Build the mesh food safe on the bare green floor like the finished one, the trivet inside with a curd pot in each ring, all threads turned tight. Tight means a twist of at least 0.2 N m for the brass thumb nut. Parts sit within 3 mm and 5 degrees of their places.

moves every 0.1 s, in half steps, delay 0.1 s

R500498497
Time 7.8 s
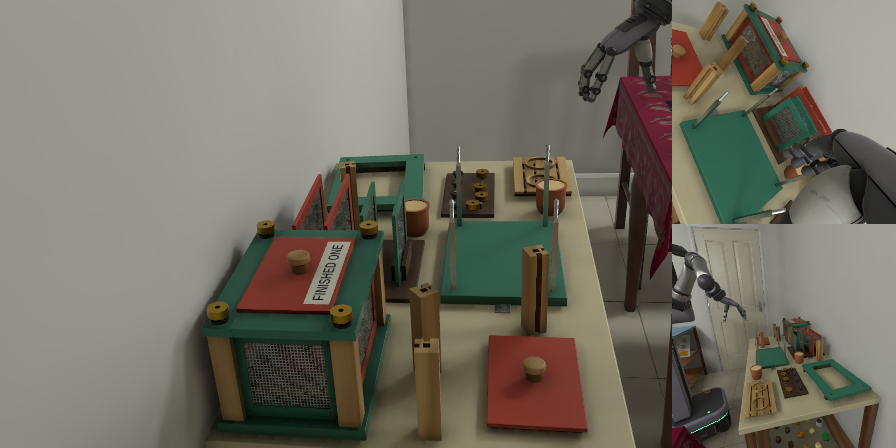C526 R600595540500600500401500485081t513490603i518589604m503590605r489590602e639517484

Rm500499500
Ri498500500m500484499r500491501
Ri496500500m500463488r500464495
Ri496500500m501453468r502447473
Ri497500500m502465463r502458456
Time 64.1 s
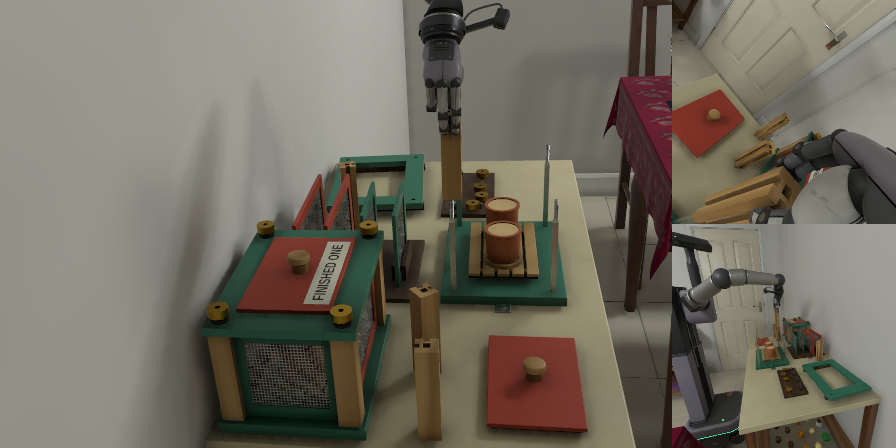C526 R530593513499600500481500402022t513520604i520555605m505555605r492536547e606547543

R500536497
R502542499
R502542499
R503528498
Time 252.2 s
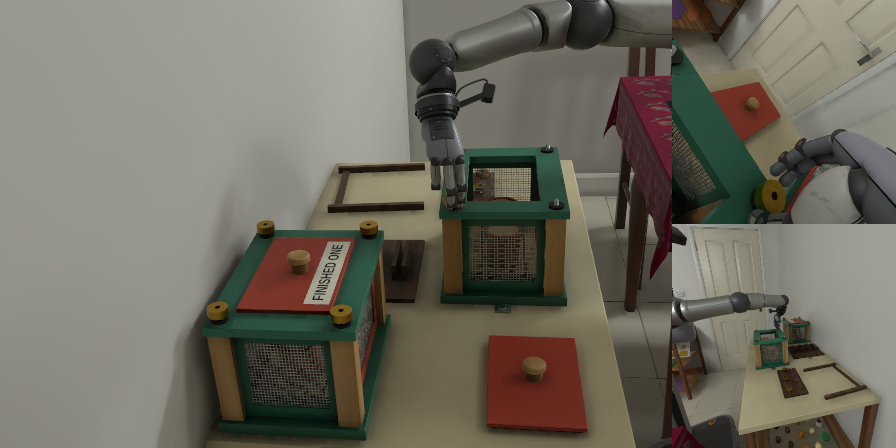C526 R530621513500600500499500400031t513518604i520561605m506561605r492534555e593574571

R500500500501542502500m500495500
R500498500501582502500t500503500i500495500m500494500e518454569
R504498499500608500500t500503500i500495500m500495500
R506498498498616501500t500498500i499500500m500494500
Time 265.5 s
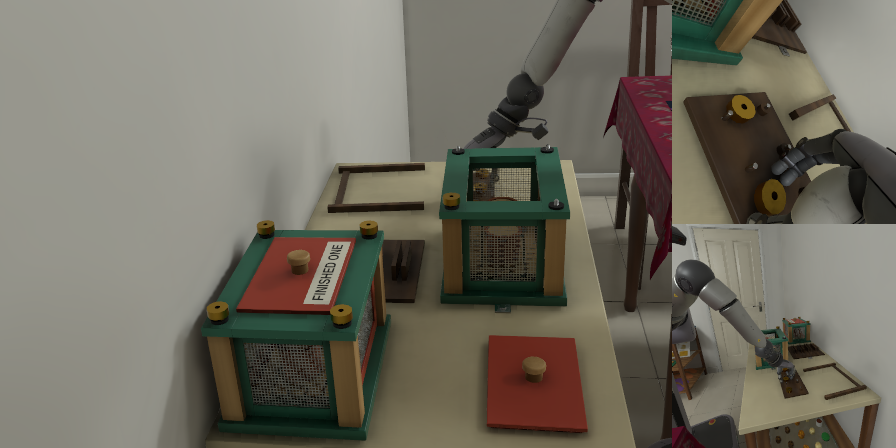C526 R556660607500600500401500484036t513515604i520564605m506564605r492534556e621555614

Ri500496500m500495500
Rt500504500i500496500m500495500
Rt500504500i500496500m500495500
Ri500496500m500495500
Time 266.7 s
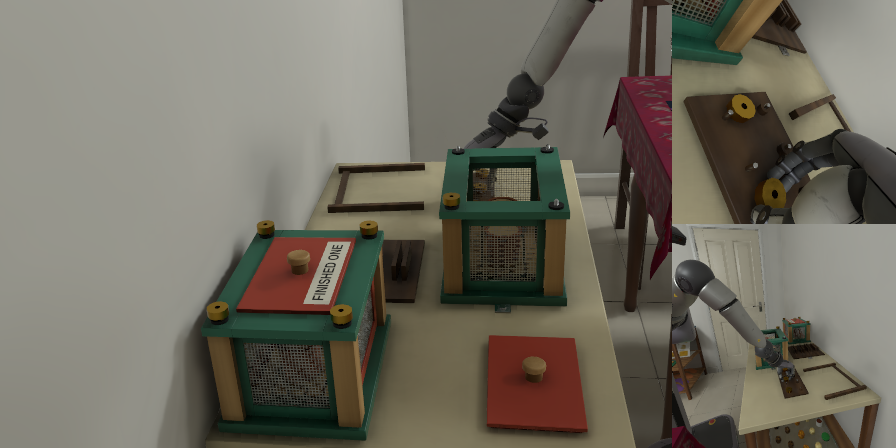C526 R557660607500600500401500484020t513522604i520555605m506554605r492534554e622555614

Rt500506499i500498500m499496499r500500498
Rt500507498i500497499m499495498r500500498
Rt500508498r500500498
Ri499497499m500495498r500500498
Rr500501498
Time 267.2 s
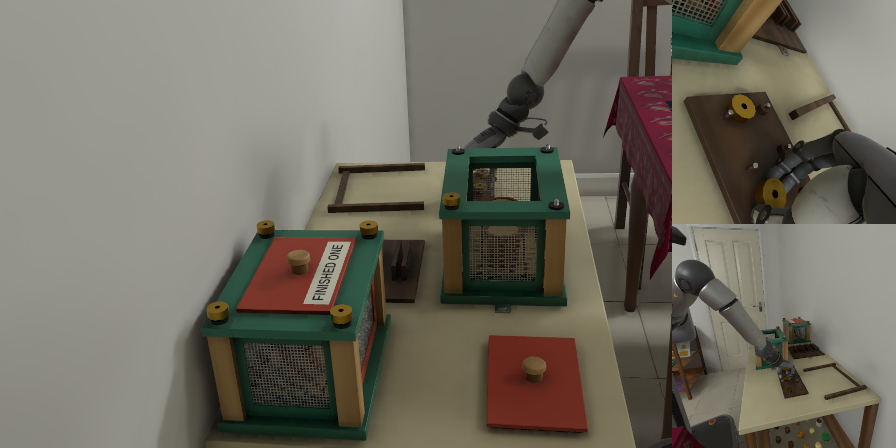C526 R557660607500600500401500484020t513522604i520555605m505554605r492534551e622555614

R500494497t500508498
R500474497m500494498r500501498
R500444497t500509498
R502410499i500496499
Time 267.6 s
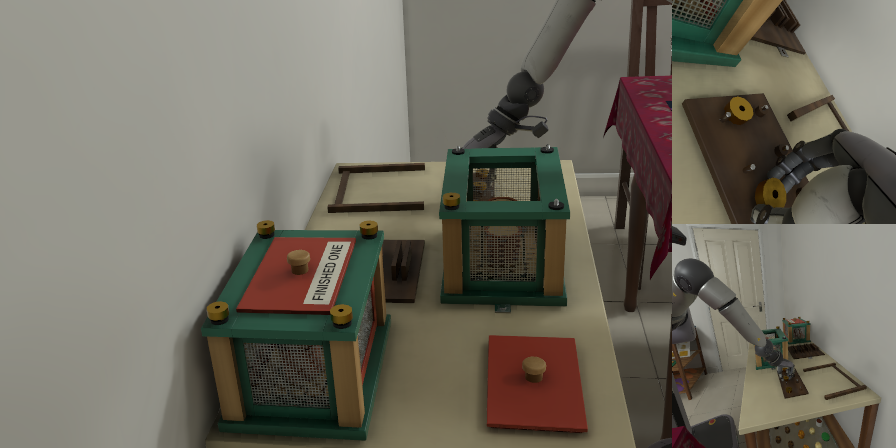C526 R556656607500600500401500484020t513522604i519555605m505554605r492535548e623553614

R503384498r500501499
R504370495500498500500
R503368488500496500500t500510497
R505376464500490500500
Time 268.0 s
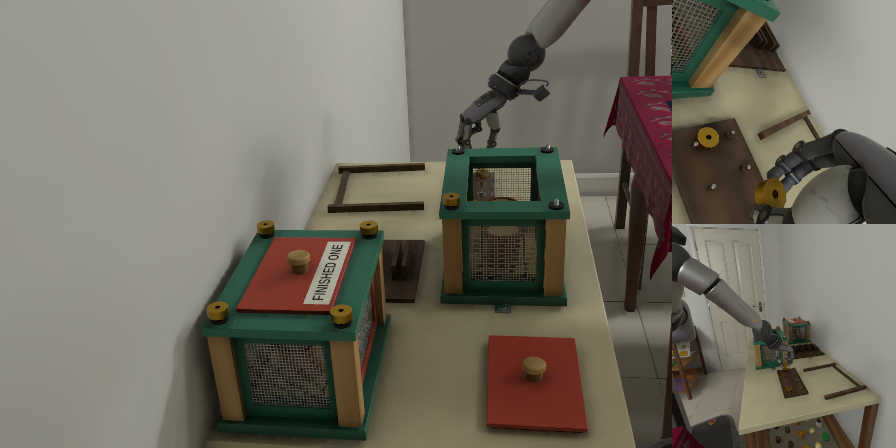C526 R557638606500600500401500484019t513522604i520555605m505554605r492536547e633546616

R508390435500482500500
R512418405502472499500t500510498
R513448383502466499500
R517474371500462500500e489492489
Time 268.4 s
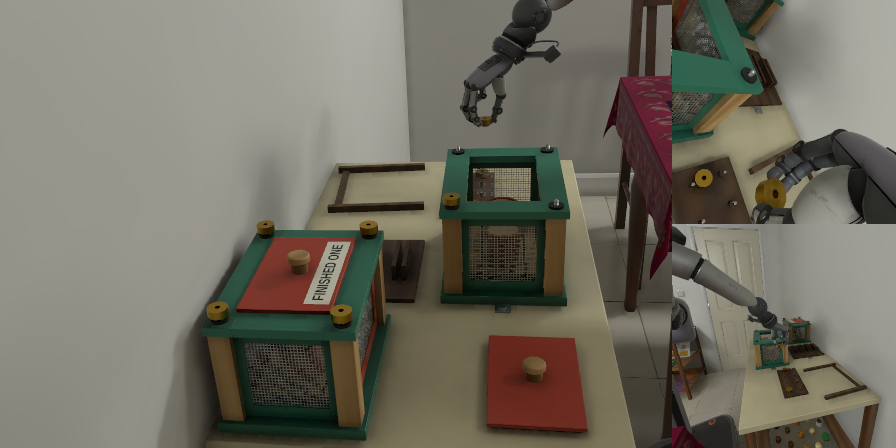C526 R558620592500600500405500470019t513522604i520555605m505554605r492536547e642538614

R516486367500460500500e477498487
R517492365500458500500e469500483
R516492364500458500500
R518492363499458498500
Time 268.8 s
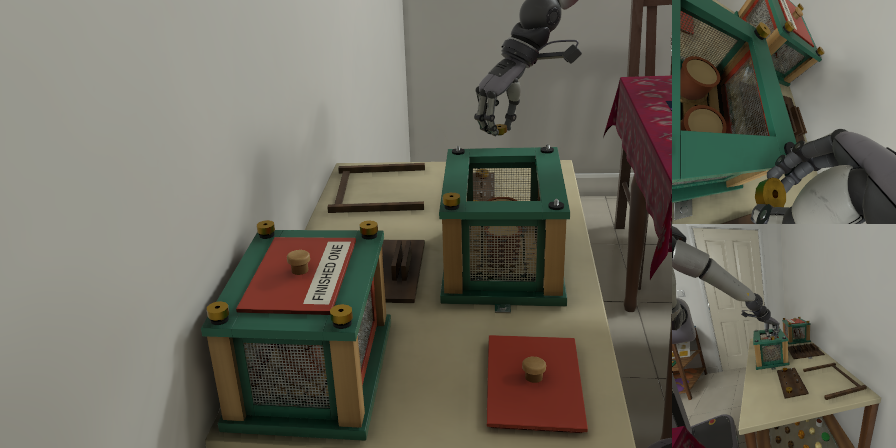C526 R561618569500600501415501448019t513523604i520555605m505554605r492536547e637536610

R518492363497460500500
R518494363497460500500
R516494364498460501500
R516494364500460500500
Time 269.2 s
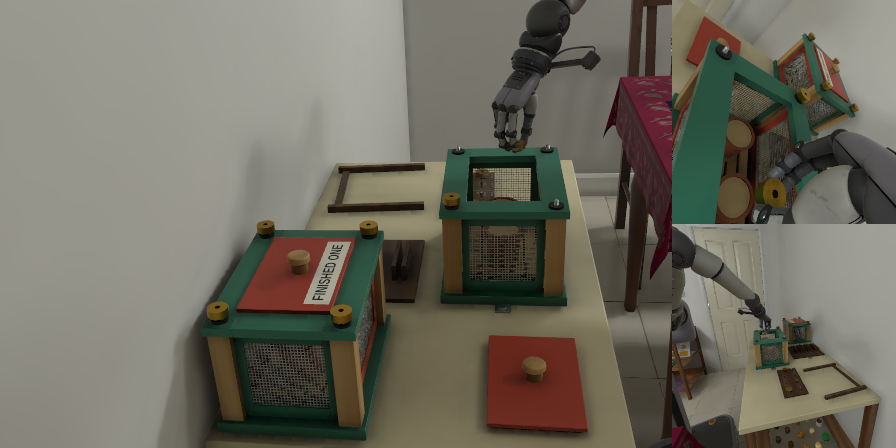C526 R563617546500600500430501429019t513523604i520555605m505554605r492536547e628536603

R516492364500460500500
R518492363498458501500
R517492365498460501500
R516494374497462500500
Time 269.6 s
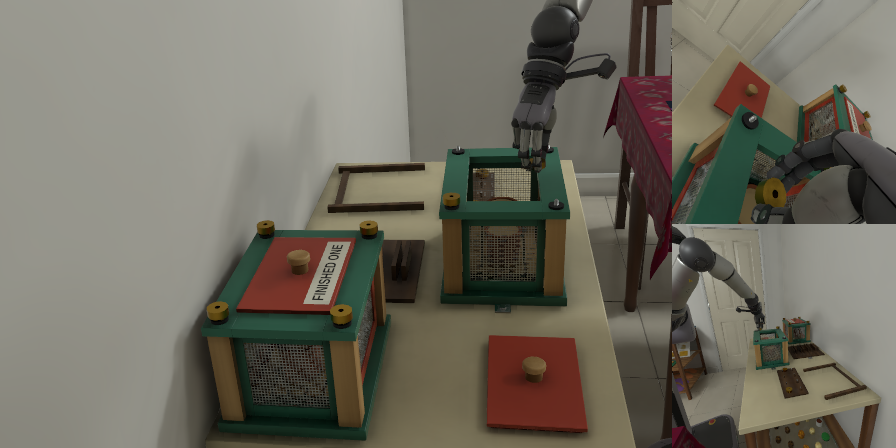C526 R565616525500600501447501415019t513523604i520555605m505554605r492536547e620536596

R514494388499466498500
R512504420499476498500
R509510453498486501500
R504510479
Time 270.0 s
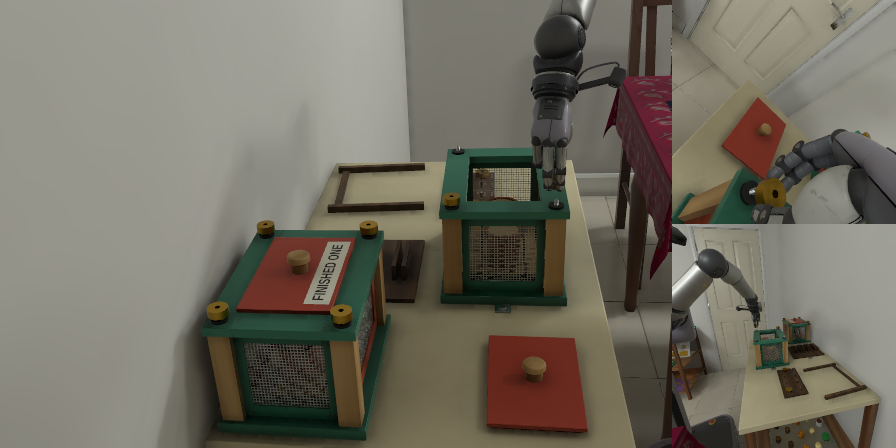C526 R567616507501600501464501407019t513523604i520555605m505554605r492536547e611540586

hold
hold
R502500499
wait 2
R500506500501500502500
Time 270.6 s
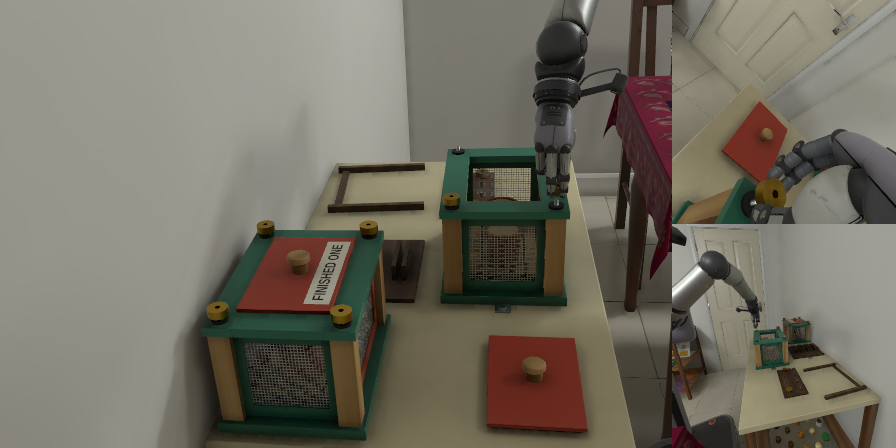C526 R567617506500600500465500406019t513523604i520555605m505554605r492536547e610541585

R498512501504502502500
R498518501
R500516500
R502512499
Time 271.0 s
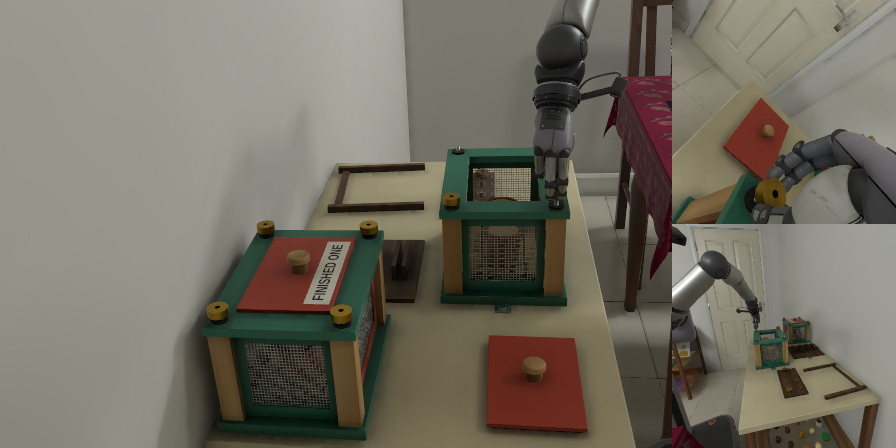C526 R567619506499600501464501407019t513523604i520555605m505554605r492536547e610541583

hold
hold
hold
Rt500511497i499495499m500493497e494512512
Re488528524
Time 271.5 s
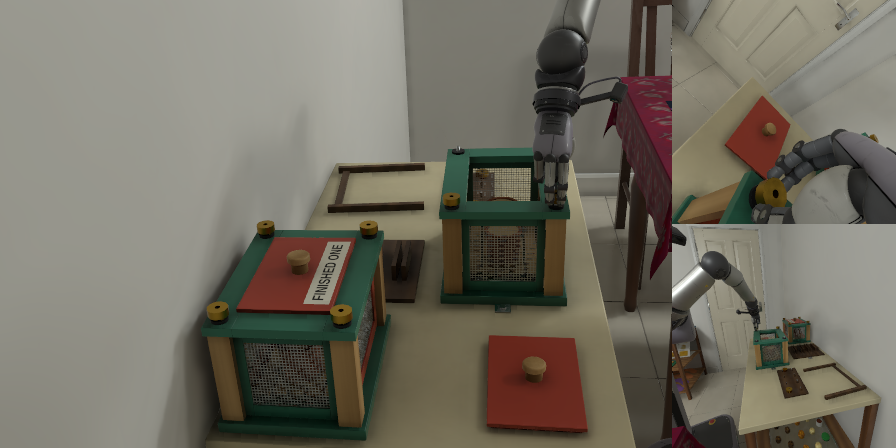C526 R567620506499600501464501407019t513523604i520555605m505554605r492536547e609541583

Re483542533
Rm500493498e481550537
Re479558539
Re481562537
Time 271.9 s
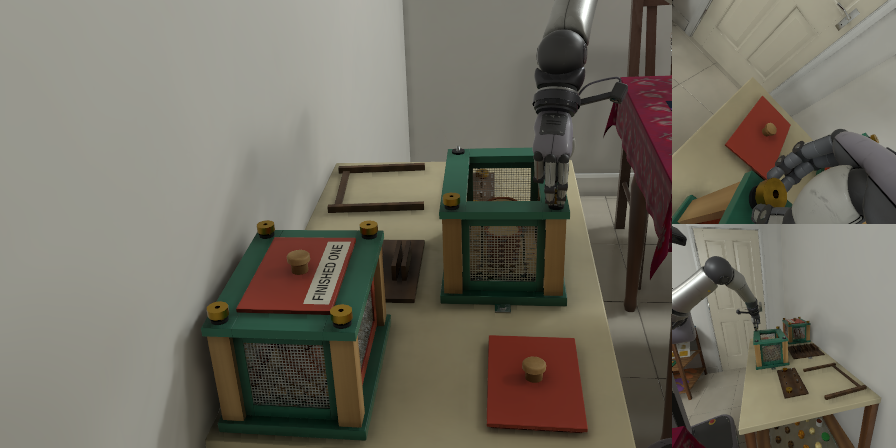C526 R567620506499600502464501407019t513523604i520554605m505554605r492536547e607547588

R500500500499508498500e488544527
R500500500499520498500e499512511
R502502499499540498500e516454478
R503502498499560498500e540392431
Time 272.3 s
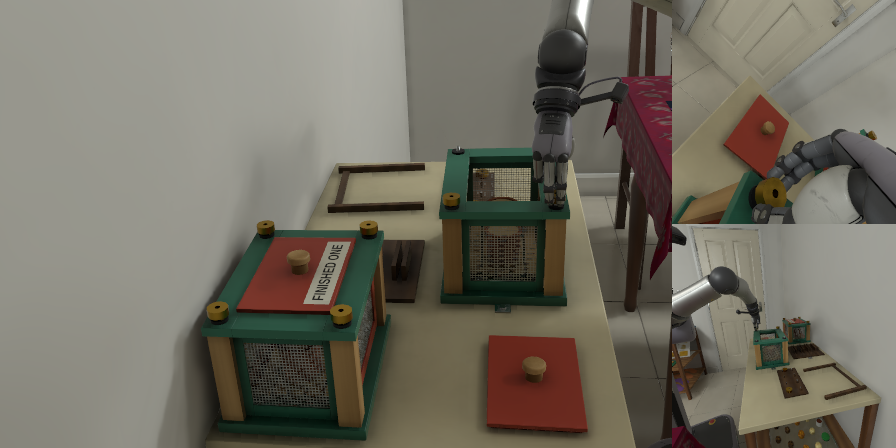C526 R567620506500600501460501408019t513523604i520555605m506554606r492536547e605554592

R502500499500576500500
R500500500500586500500
R501500502500592500500e545424402
R501500502498596501500t503512497
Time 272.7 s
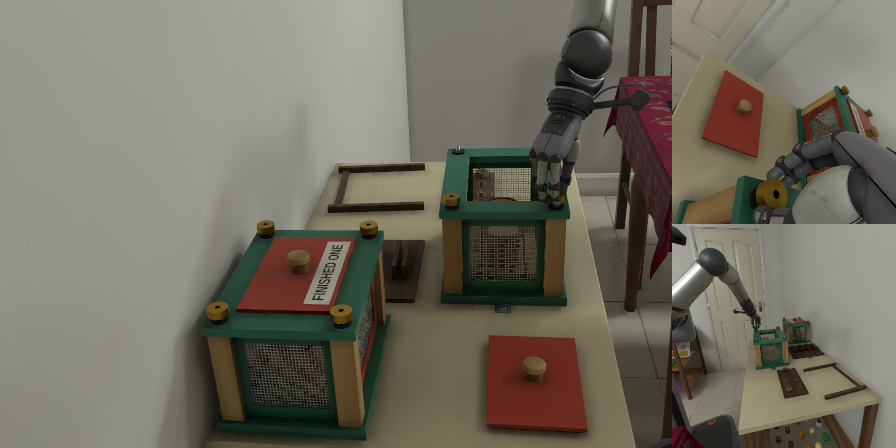C526 R567620506501600501428501431019t511523604i520554605m506554606r492536547e612536578

R501500502500608503500
R500500500501622502500
R502500499501632502500e511500393
R502500499501634502500t501511498
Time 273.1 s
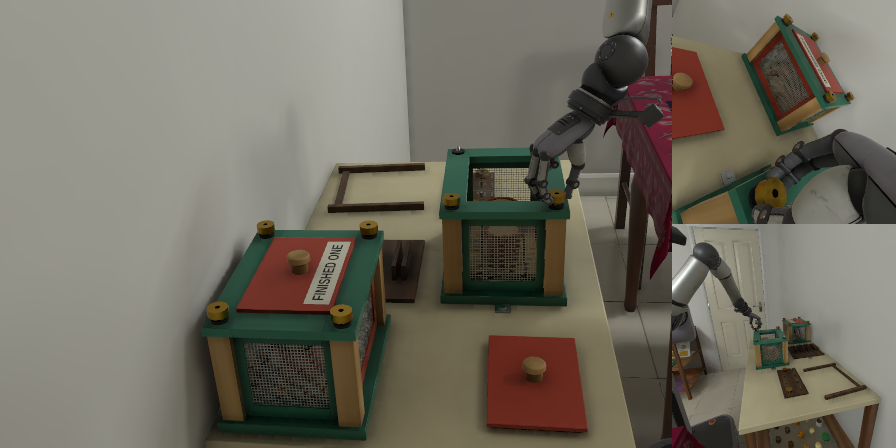C526 R567620507500600500401500487019t513523604i520554605m506554606r492536547e617529563

R500502500500604500500t500505499i499498500m500497499
R495500504500560500500t500500499i500501500m500501500
R480500500500512500500t500499500i500502500m500502500
R462500497500480500500t501498500i500504500m500503500
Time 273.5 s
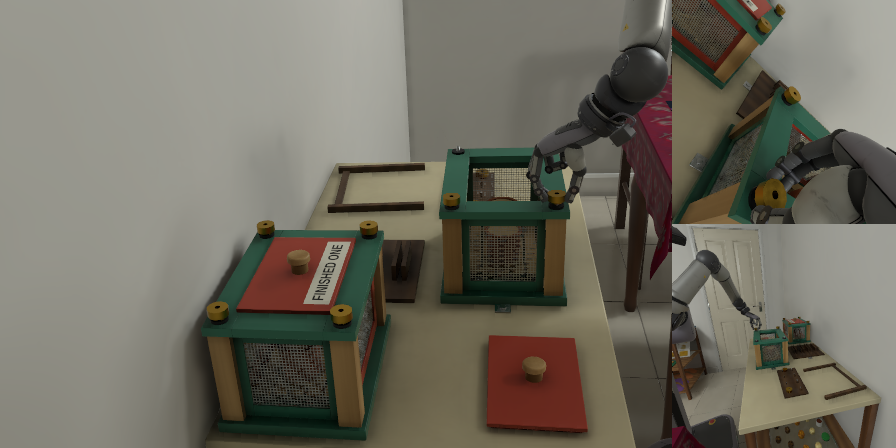C526 R567620507500600500413500550022t512520604i520555605m506554606r492536547e617532548

R457500490500462500500t501499500i500505500m500505500e478512524
R464500490500454500500t502501499i500505500m500507500r500499503
R474502495500452500500t501506499m500505500r500499504
R478500502501452502500t499508499r500499505
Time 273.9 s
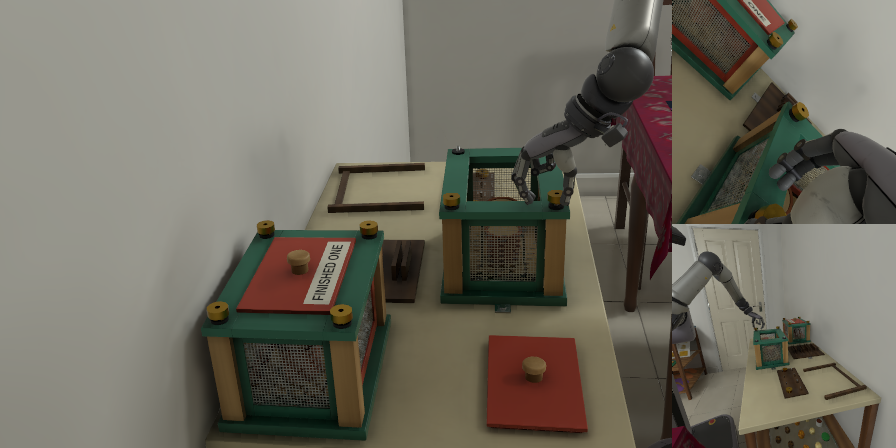C526 R561620505501600500406501535037t514510605i520560605m506559606r492535548e614533551

R485500509501452502500t498509499r500499505
R489500516501452502500t496509499
R497498520500452500500t493507499e496498556
R507498522500450500500t490504500r500500501
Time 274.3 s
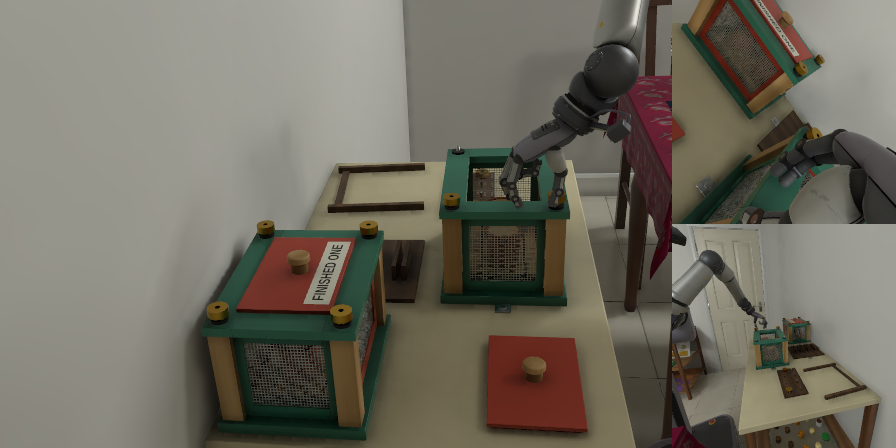C526 R558621505500600500400500509032t520517604i520561605m506562606r492534554e613533557

R519500518500450500500t489499500
R527502509500450500500t491494501
R530500497500452500500t494491501
R526500485500452500500t498491501
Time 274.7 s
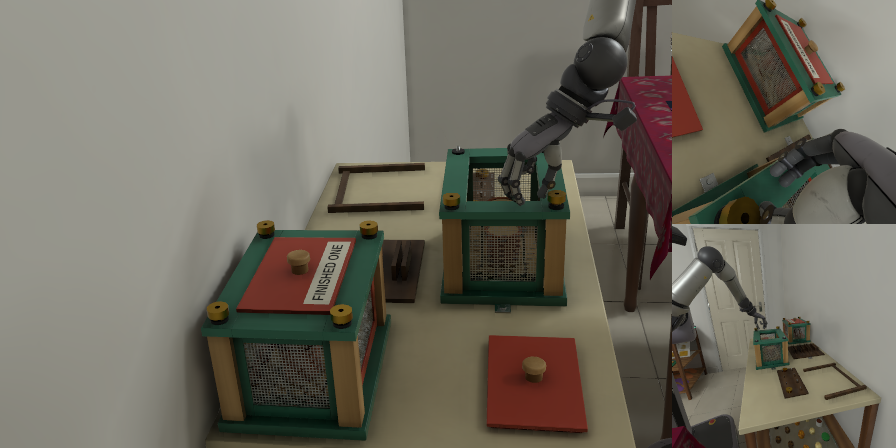C526 R560621508500600500403501477026t508523603i520561605m506562606r492534555e614532567

R520498477500452500500t501492501
R514498469498452501500t503494501
R511498466498454501500t505496501
R509498463498454501500t508499501
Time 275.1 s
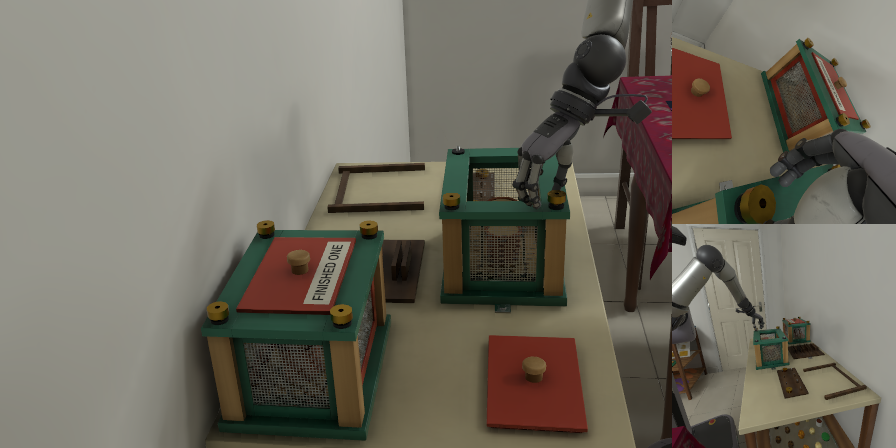C526 R563621506500600501411500454035t504514604i520561605m506562606r492534555e613533570

R509498465500454500500t510503501
R507500469500454500500t511508501
R499500476500454500500t510513500
R493500481500454500500t506514499
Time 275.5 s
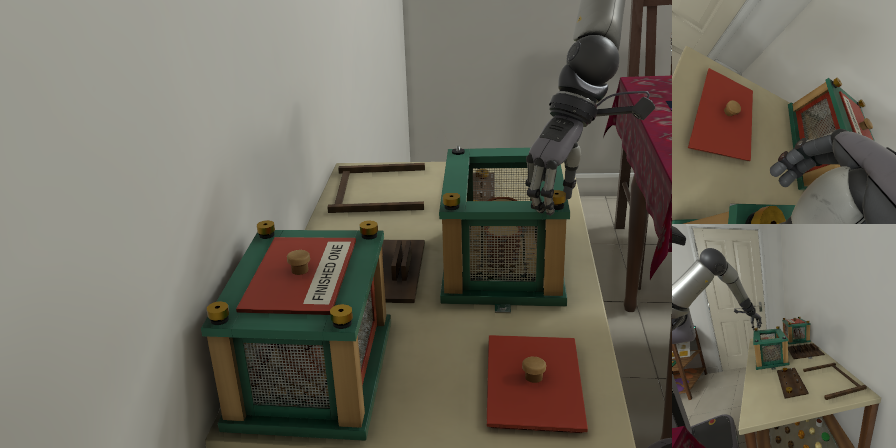C526 R565621501500600501427500432044t512505605i520561605m506562606r492534555e610537573

R484500489500454500500t502513499
R483498498500454500500t498509499
R485500507500454500500t496505499
R487500515499454498500t494501500
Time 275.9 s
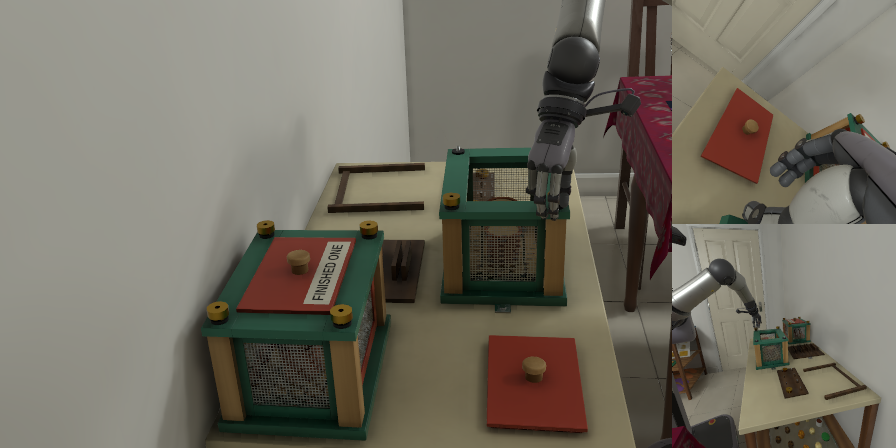C526 R563620498500600501451500413027t520522604i520561605m506562606r492534555e603550582

R496502524499454498500t493497500
R505502526500454500500t493494501
R515502526500454500500t494490502
R523502520500454500500t496486502e493546523
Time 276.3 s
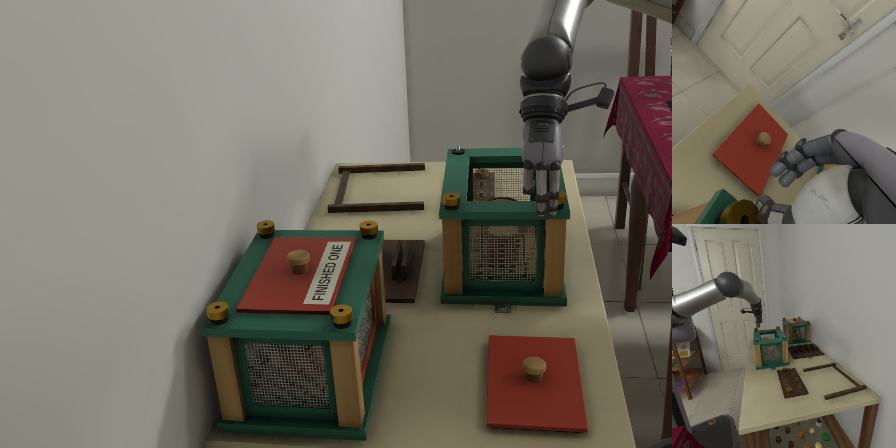C526 R562620501500600500477500403021t512528602i520561605m506562606r492534555e600560588

R529502521500454500500t499484502e494544522
R526502528500454500500t503486502
R521500524500464500500t506491501
R511498514t504499501
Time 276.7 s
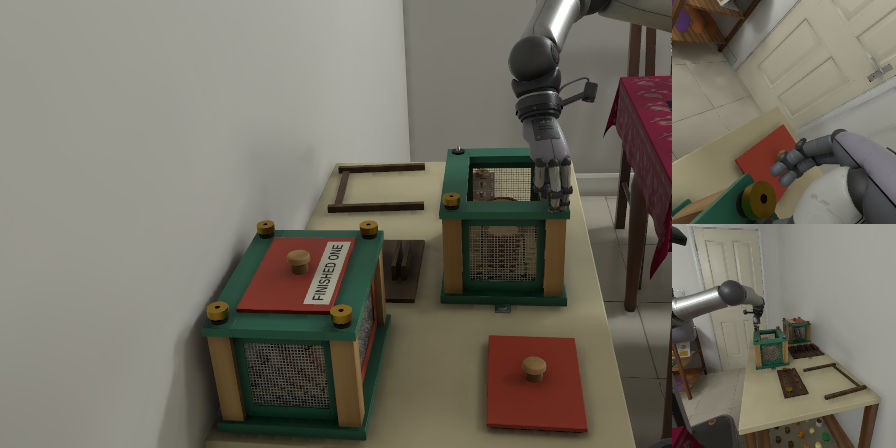C526 R566621505500600500504500400037t509512604i520561605m506562606r492534555e600567592

Rt502505500
hold
hold
R514500479502500499500
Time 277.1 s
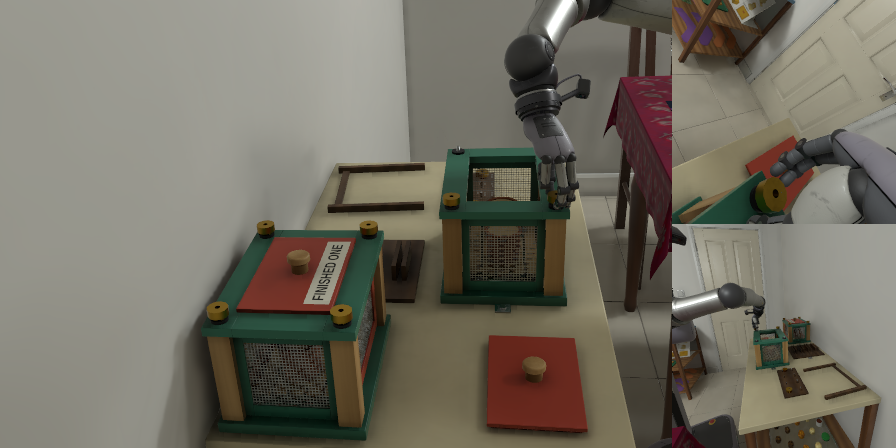C526 R567621506500600500509500400034t512515605i520561605m506562606r492534555e600567592

R525500460t500501500
R528498458
R520498467500498500500t501504500
R508498471t501510499
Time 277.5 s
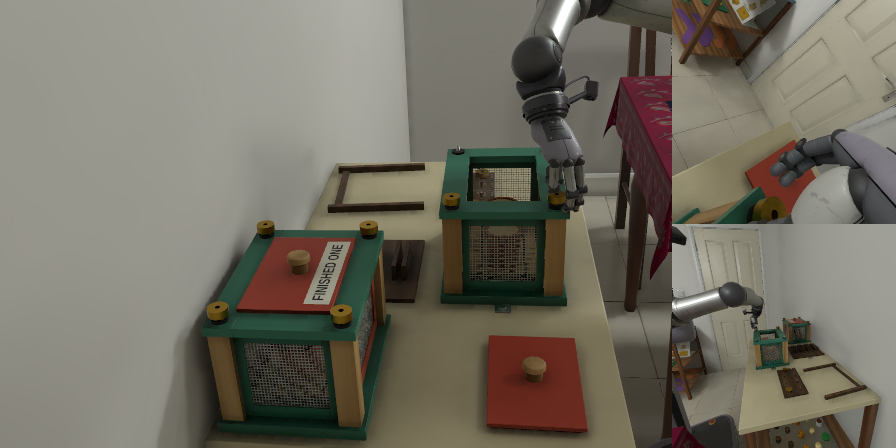C526 R570621502500600501509501400041t513508605i520561605m506562606r492534555e599565589

R495498474t499513499
R482498476t498513498
R472500484t495512498
R468500494498498501500t492509498
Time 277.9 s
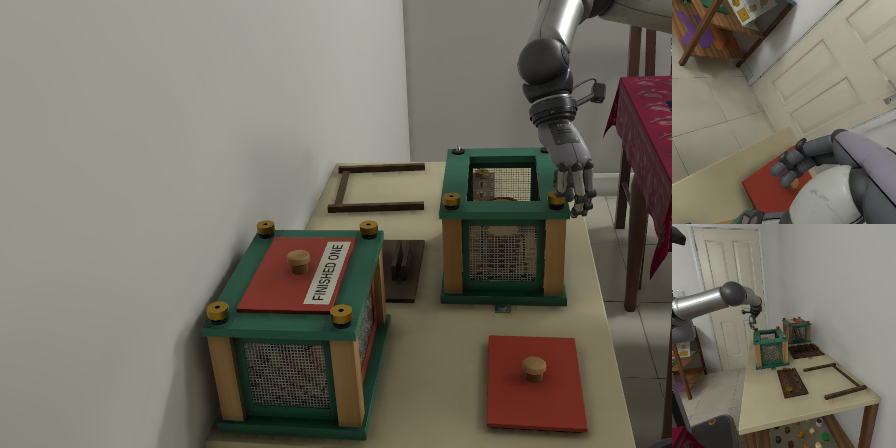C526 R570621499501600501510501401034t519515605i520561605m506562606r492534555e598566586

R468500507t490503499
R477502520t492498501
R488502527500498500500t494495501
R502500526t497492502
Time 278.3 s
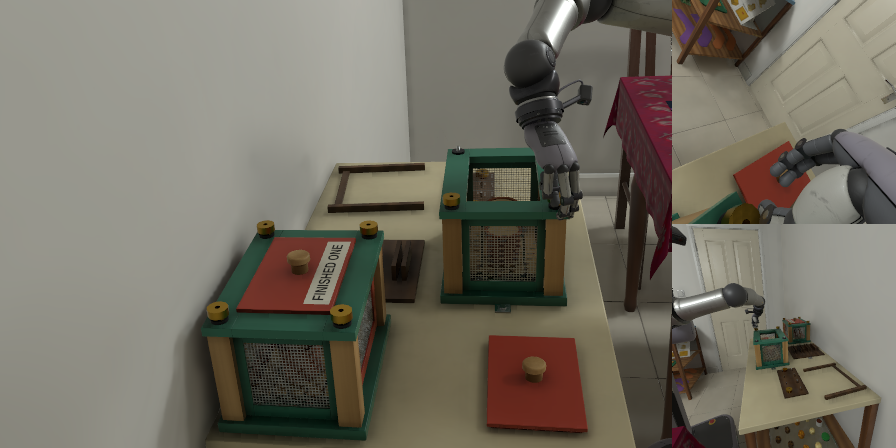C526 R565621499500600500511500401023t509526602i520561605m506562606r492534555e597567586

R513498520t500491502
R521498511t503490502
R527500502t506491502
R532500496t509493501
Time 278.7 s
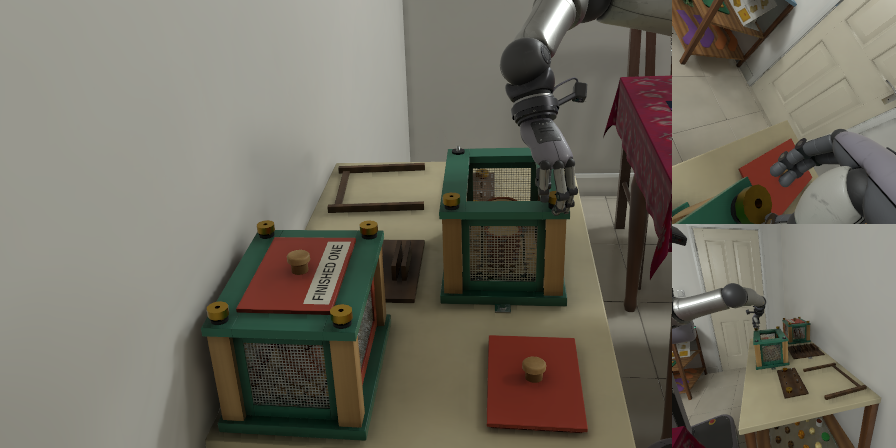C526 R566621502500600500512500401031t504518604i520561605m506562606r492534555e598567588

R534500489500498500500t512498501e501498502
R529498485t514503501e499502498
R520498480t513509501
R507498477t508512500
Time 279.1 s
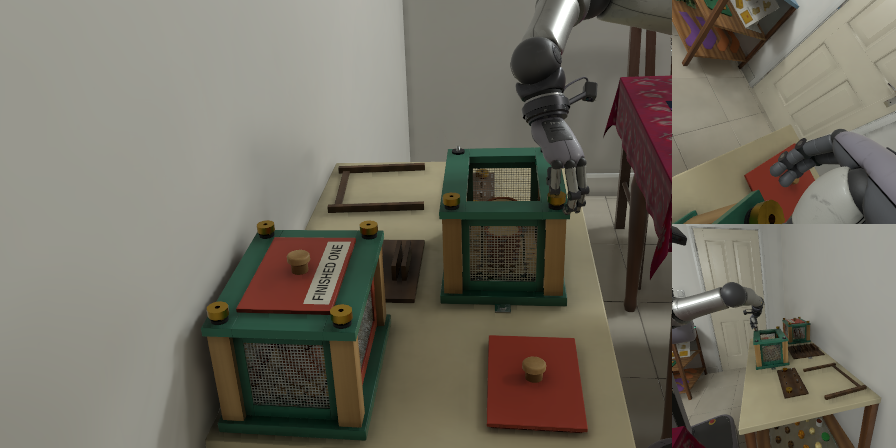C526 R570621502500600500512500401044t511505605i520561605m506562606r492534555e599566589

R496500475t503513499
R484500479500498500500t499510499
R476500486t497507499
R471500495
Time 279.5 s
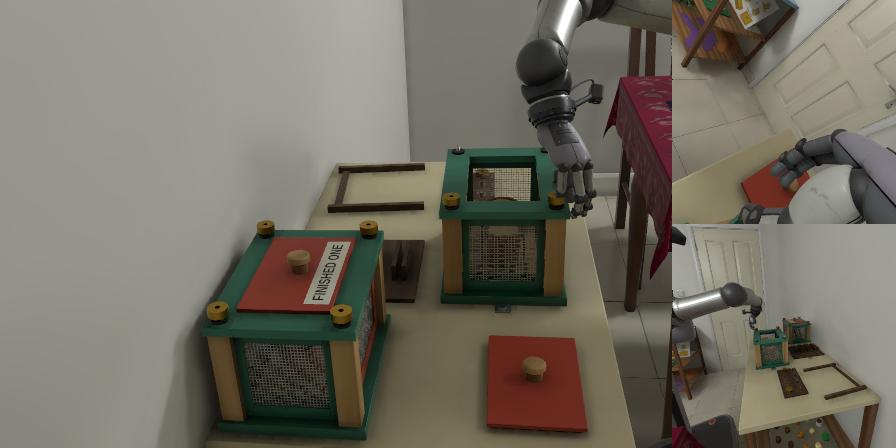C526 R570621498500600500513500401031t521518604i520561605m506562606r492534555e598567586

R469500506t494500500
R476500518t492496501
R486502528500498500500t490493501
R498502530t490489502
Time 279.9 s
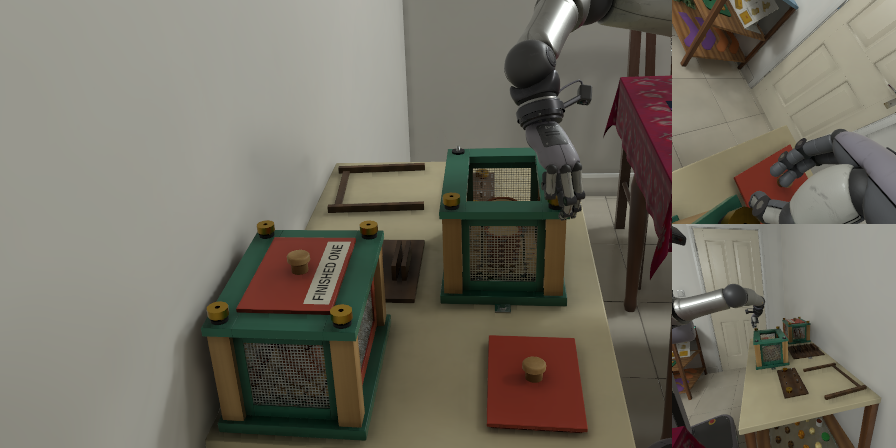C526 R566620498500600500514500401020t518529602i520561605m506562606r492534555e597568585

R508502527t492484502
R519502518t496481503
R527502509t501480503
R532502498502498499500t506484502
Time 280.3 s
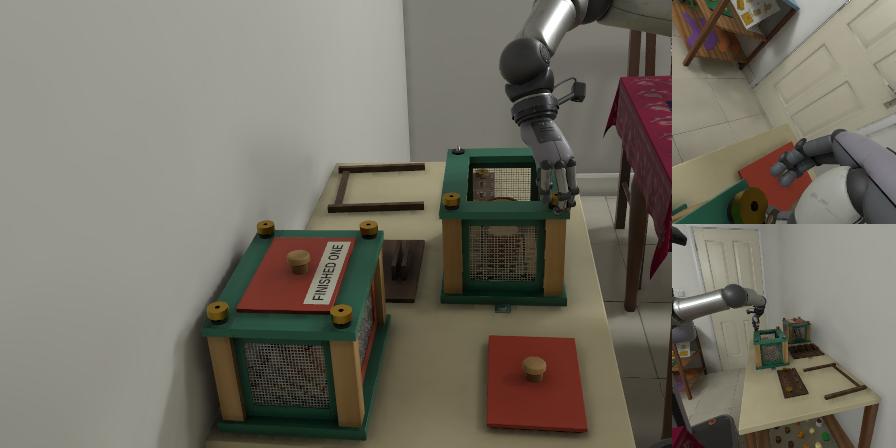C526 R566620502500600500514500401026t504523603i520561605m506562606r492534555e598568587

R531500491t510491501
R527500486t511499501
R518498484t511505501
R508498481t509510501
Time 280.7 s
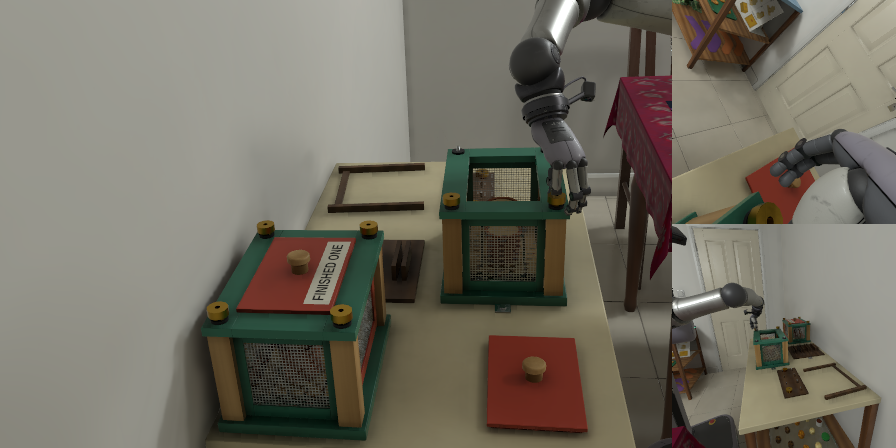C526 R570621501500600500515500401047t510502604i520561605m506562606r492534555e598566588

R500498477500498500500t506513500
R489500476t502515500
R480500480t498516499
R471500492t496513499e493516488
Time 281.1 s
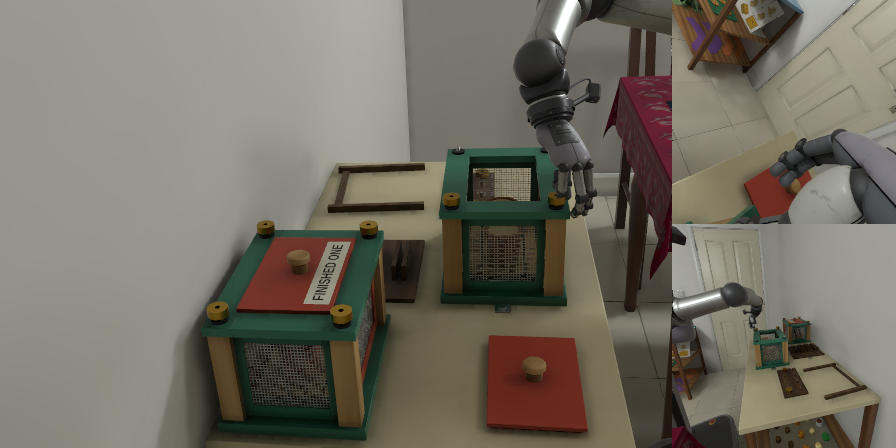C526 R570621499501600500516500401039t521510605i520561605m506562606r492534555e597566586

R467500503t491512499
R472500516t489505499
R482502526500498500500t490498500
R496502528t490493501
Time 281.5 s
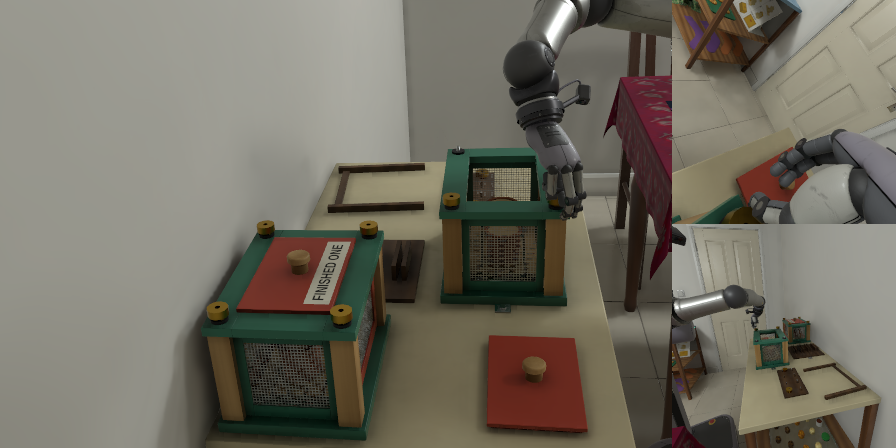C526 R566621498501600500516500401021t519528603i520561605m506562606r492534555e597568584

R508502527t493488502
R514502532501498502500t496484503
R514502537t500482504
R512500531500498500500t504482503
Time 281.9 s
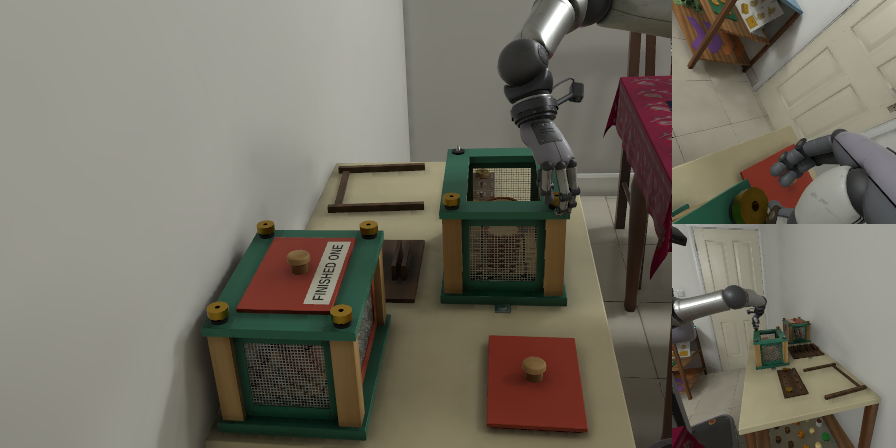C526 R566621502500600500517500401021t505528601i520561605m506562606r492534555e598569587

R509498518t508488502
Rt505499500
Rt504504500
Rt502506500
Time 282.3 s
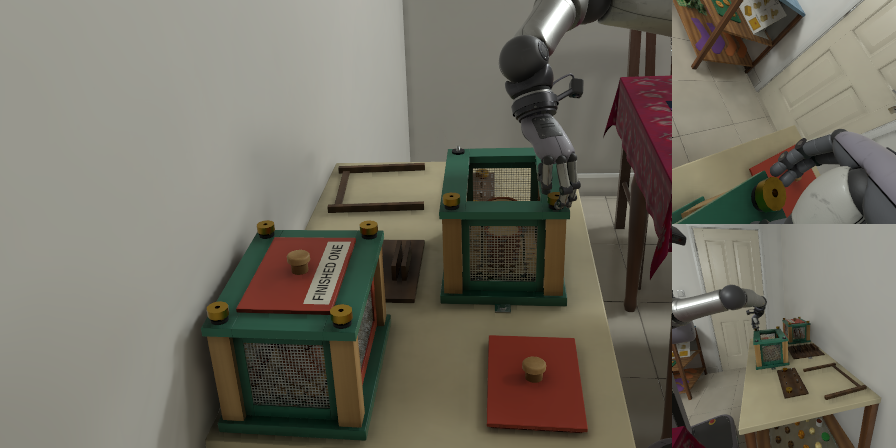C526 R567621507500600500517500402037t511512605i520561605m506562606r492534555e599569591

R504500495
R517500479
R529500462
R528498461
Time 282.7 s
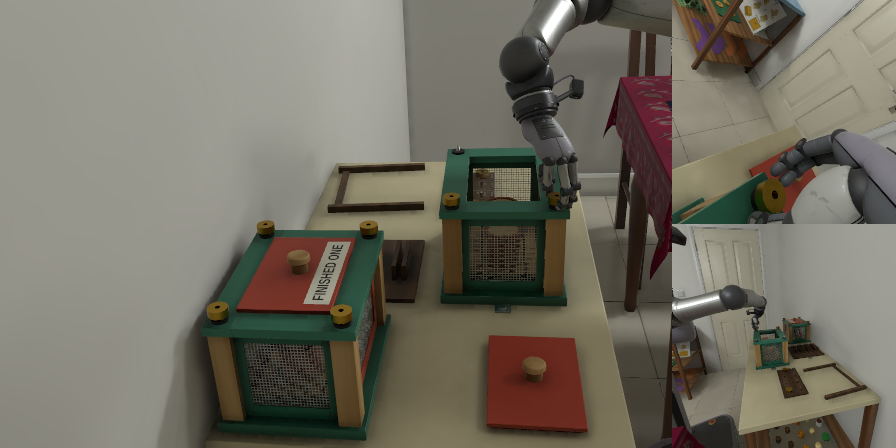C526 R568621505500600500517500402033t512516605i520561605m506562606r492534555e599568590

R521498468
R509498473t501510499
R499498473t499513499
R486498475t497514498
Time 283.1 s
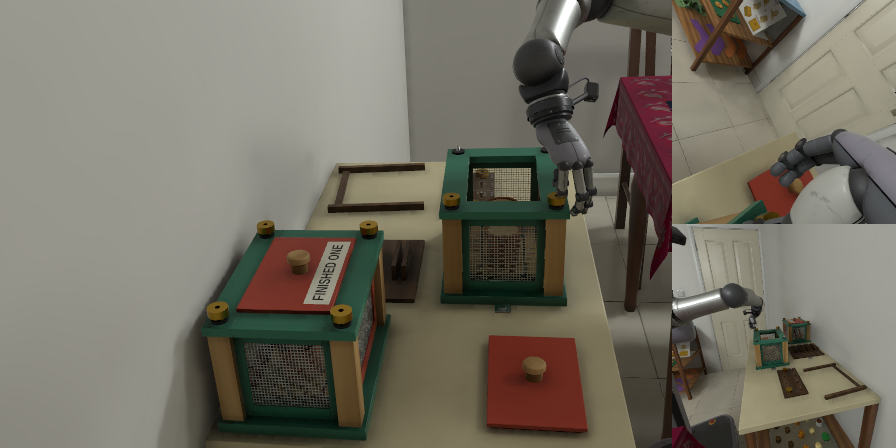C526 R571621501500600500517500401041t515508605i520561605m506562606r492534555e598567588

R474498480t494513498
R468498492t492510498
R464500503t489506499
R473502518t492499500
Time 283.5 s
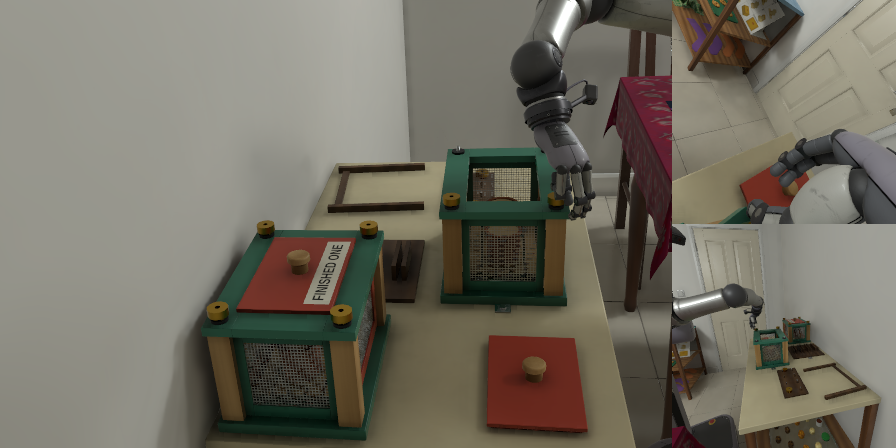C526 R569621497500600500517500401025t517524603i520561605m506562606r492534555e597567584

R485500527t495496501
R500498526t498494501e506510524
R512498521t500492502
R515500526t502492502
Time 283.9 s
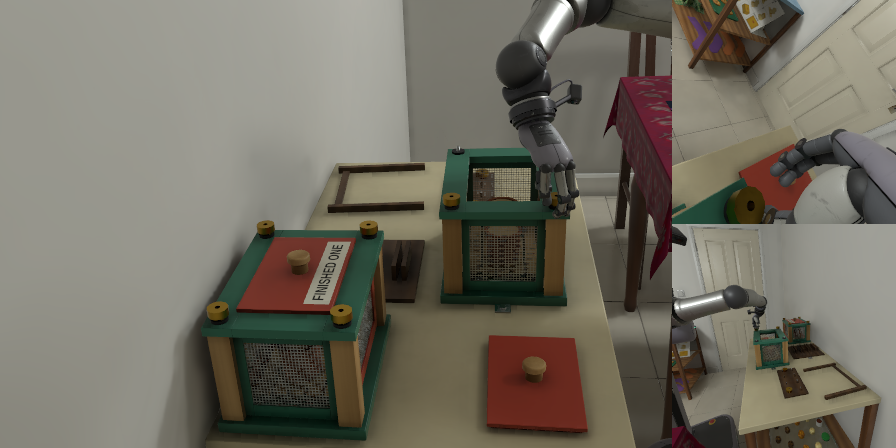C526 R565621501500600500518500402024t506525603i520561605m506562606r492534555e597569587

R514500535t505490502
R512500531t508488502
Rt510492501
Rt504499500
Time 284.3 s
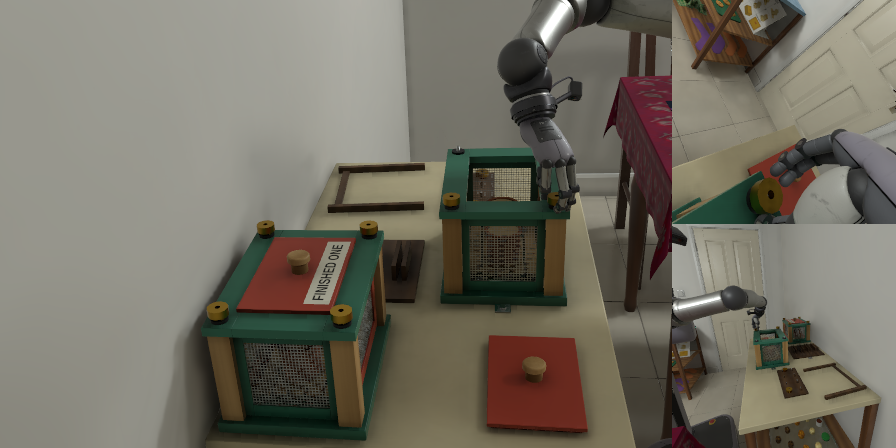C526 R567621506500600500518500402033t509516604i520561605m506562606r492534555e599569591

Rt501502500
Rt499503500
Rt499505500i500497500m499495500
R503500498t500505500i500496500m499494500
